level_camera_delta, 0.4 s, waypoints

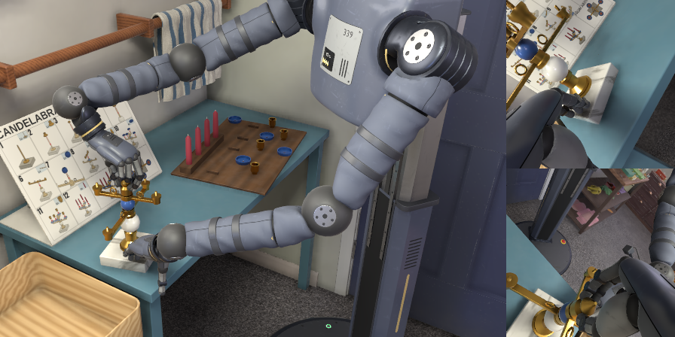R -278 670 1100, 0 100 0, 97 0 -23, 16, tips 15 29 124, 24 60 126, 7 62 125, -10 40 66, -21 39 59. L -214 850 1001, -18 98 9, 52 17 -84, 96, tips 15 12 123, 21 -106 124, 4 -107 125, -13 -107 122, -28 -104 102. Base. Camera 882, 1 49 87, 100 -3 0

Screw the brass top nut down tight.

R499501500500572500484t501508498i499497499m500496499r500500497l500500497 L501503500499500499500t500500500i500500500m501502501 B500500500
